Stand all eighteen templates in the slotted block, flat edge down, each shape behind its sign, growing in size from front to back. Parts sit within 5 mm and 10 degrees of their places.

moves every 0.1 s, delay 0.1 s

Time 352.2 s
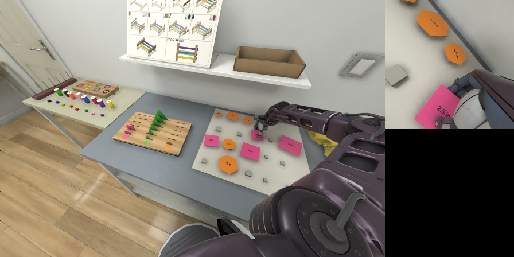C547 R584633363494596473518528594025t513518604i520556605m505555604r492535550l482534546e597558293 E472547

Rm500497500
Rt500506499
R500502500499500500500
R500502501497500500500r500500501
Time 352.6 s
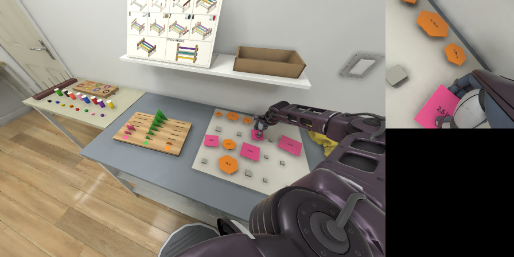C547 R584633363494596473518528594021t513519605i520555605m505553604r492535550l482534546e597558293 E472547

R500502502494500500500l500500501
R500502502492500501500
R500501503490500501500
R500499502491500501500
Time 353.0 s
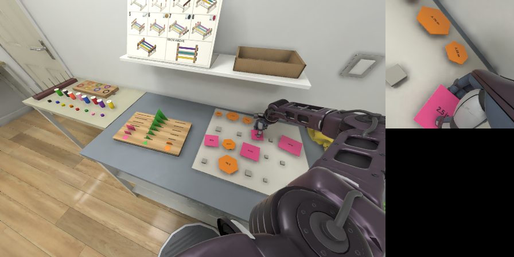C547 R584634364494594466517535592021t513520604i520554605m505552604r492535551l482534546e595557296 E472547

R499496501494500501500t501507499i500497500m500498500
R499494500i500496499
R499494499t500505499m500497500
R499494498t500504499i500497499m500497500
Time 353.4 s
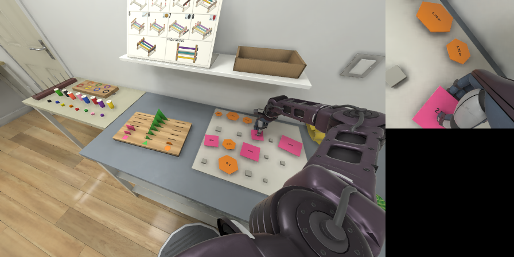C547 R584632364492590457517543588013t513526603i520552605m505551604r492535551l482534546e592557300 E472547

R499495497t500505499i500497500m500497500r500500499l500500499
R499494496501500500500t500505499i499497500m500497499
R497490491505500499500t500506499i499496500m500497499r500500498
R496485486509500498500t499499502i500498501m500497501r500499505l501499504
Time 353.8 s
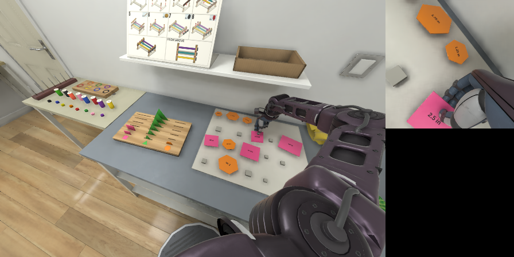C547 R584631363492590458517543589005t513531602i520548604m505548604r492535551l482534546e593557298 E472547

R496483481511500498500t500493502m500503501
R496483480510500498500i501497501m500503501e517505465
R496481486509500498500i501496500
R497479493508500499500t500504499i500499499m500499500
